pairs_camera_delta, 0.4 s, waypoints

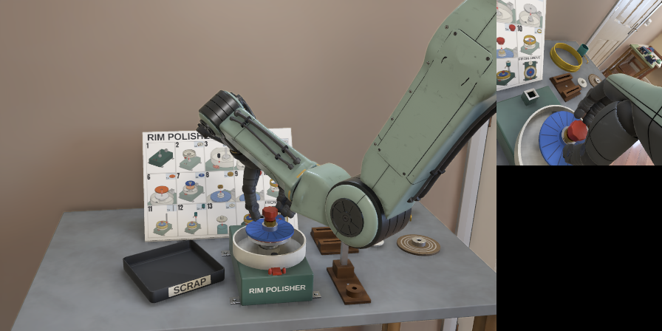R 44 94 1159, 0 94 33, 84 -18 52, 46, tips 20 24 148, 27 90 150, 5 88 150, -16 87 145. Base. Camera 643, 1 -94 -34

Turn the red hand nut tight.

position x=+0 y=+0 z=+0 rotation rx=+0.1 ry=-12.7 rz=-4.5 grip=-2 thumb thumb_x=+0 thumb_y=+0 thumb_z=+0 index index_x=+0 index_y=-2 index_z=+0 middle middle_x=+0 middle_y=+0 middle_z=+0 ring ring_x=+0 ring_y=+1 ring_z=+0 | base forward=+0 left=+0 turn_left=+0.0
